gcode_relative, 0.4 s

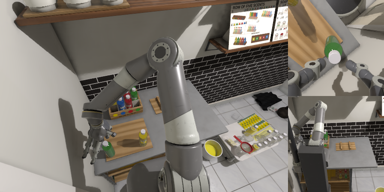R 377 303 250, -7 6 -100, -77 63 9, 40, tips 0 -33 176, 30 125 157, 0 31 178, -30 122 159. Base. Camera 16 139 1029, 63 -15 -76, -23 -97 0

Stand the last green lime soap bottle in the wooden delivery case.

G91 G1 X-0.1 Y0.1 Z-19.1 A0.0 B0.0 C0.0 S35.9
M100 (thumb) 0.0 4.1 0.1
M100 (middle) 0.0 -3.4 0.1
M100 (ring) 0.0 -1.1 1.0
